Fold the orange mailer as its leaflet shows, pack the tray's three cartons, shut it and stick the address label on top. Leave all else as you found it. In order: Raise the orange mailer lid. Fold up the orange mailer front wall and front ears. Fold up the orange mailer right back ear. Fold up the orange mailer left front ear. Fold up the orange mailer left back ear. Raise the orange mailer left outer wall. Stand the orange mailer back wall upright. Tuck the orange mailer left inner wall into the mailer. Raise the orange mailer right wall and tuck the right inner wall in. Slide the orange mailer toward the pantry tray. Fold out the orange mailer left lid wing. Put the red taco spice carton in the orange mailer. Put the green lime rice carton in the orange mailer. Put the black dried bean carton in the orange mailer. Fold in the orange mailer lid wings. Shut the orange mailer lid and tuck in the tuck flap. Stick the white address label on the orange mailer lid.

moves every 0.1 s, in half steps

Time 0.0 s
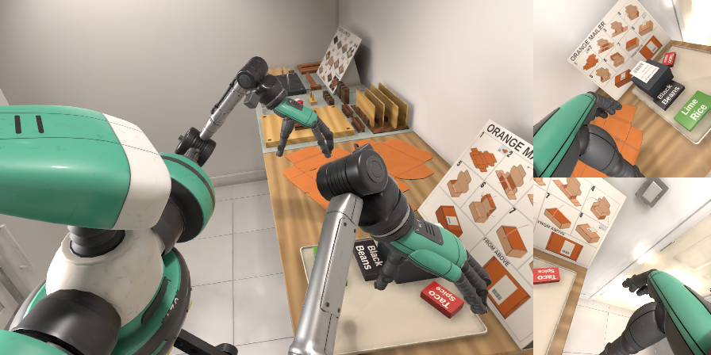C532 R544604334499600500598501479096t515488623i521606624m504606625r487607622l472604602e483589271 L511600438501600500402501520096t515512623i521394624m504394625r487393622l472396602e435610477

Lt503502500i500497499m500496500r500497499l499498499
Lt501512495i501492496m500484495r498484493l497494496
Lt501517492i502493497m500483495r497484493l495496497
Lt500516492i503493497m501484494r497485492l495496497
Li502493497m501484493r498485491l496496497
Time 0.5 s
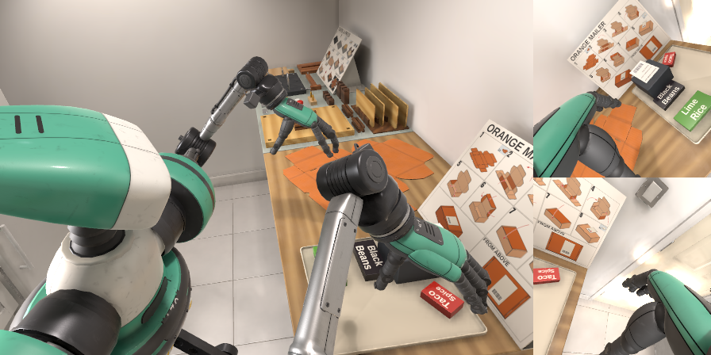C532 R544604334499600500598501479096t515488623i521606624m504606625r487607622l472604602e483589271 L511600438501600500402501520096t517529615i523388622m504375620r485375614l467393601e435610477

Li501493497m500485492r498486490
Li501494496m500486492r498486489
Li501494496m500490493r499489490l499495496
Li501494496m500493495
Li501493496m500494496r500496496l499496496
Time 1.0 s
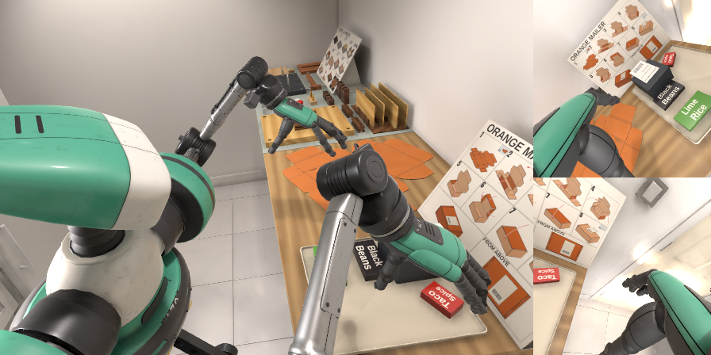C532 R544604334499600500598501479096t515488623i521606624m504606625r487607622l472604602e483589271 L511600438501600500402501520096t517531614i524382619m504356609r483357599l466387596e435610477

Lr500498498l499496496
Li500494496m500496498l498496496
Li500494496m500496497
Rt504498500i500503499m500503500r500503499l499502499 Li500494496m500496497l498496496
Rt517487494i501508496m500516495r498516493l497506496 Lm500496496l499496496
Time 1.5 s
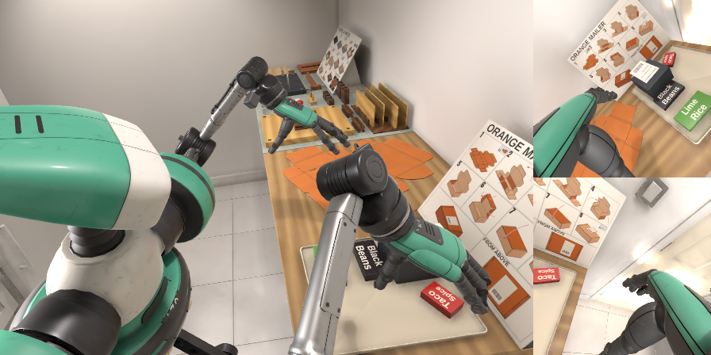C532 R544604334499600500598501479096t516487623i521606624m504607625r487607621l472605602e483589271 L511600438501600500402501520096t517531614i525374614m504350605r483355597l465386595e435610477

Rt516481491i502507497m500517495r497516493l496504497 Li501494495m500497497l499496496
Rt515483490i503507497m501516494r497515493l495504497 Li501494495l499496496
Rt513490492i502507497m501516492r498515491l496504497 Ll499496496
Rt514495494i501507496m500515491r498514490 Li500494495l499496496
Ri501506496m500513492r498514489 Li500495495l499496496
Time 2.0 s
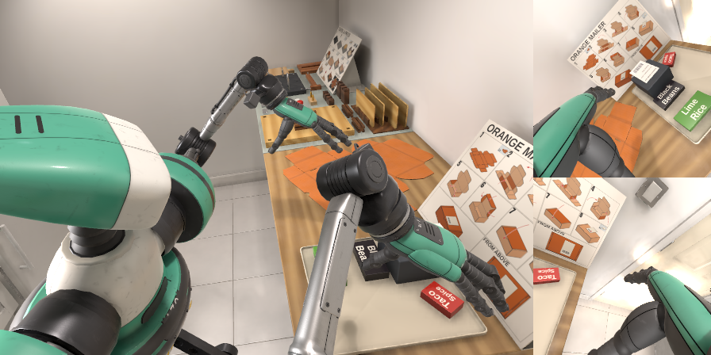C532 R544604334499600500598501479096t543468611i524615620m504635614r483634607l466609599e483589271 L511600438501600500402501520096t517531614i526366608m504347602r483355597l464382592e435610477

Rt511500497i501506496m500509495r499511489l499505496 Li500495495l499496496
Rt514501495r499508492 Li501495495l498496496
Rt515501495i501507496m500505498l499504496 Ll498496495
Rt512501495i500507496m500505497r500502498l498504496 Li501495495l498497495
Rt510501496m500505497l498504496 Li501495495l499496495
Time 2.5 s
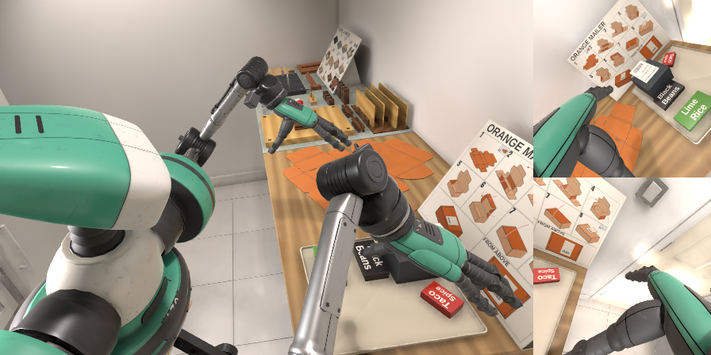C532 R544604334499600500598501479096t562469605i525622617m504646608r482644597l465613596e483589271 L511600438501600500402501520096t517531614i526362603m504347602r483355597l462378587e435610477

Rt512501494i500506496m500505496 Li500495494
Rt511502494i501506495m500505496l499504496 Li500495494l499497496
R500494500t514502491i501506495m500504496l499504496e497490498 L498494499i500497496l500499499
R497480500t513502491i501506496m500504497l499504496e489464495 L497482500i500499498e516500499
R497462500t510502493i501506495l499504496e482438494 L497466500e524492498
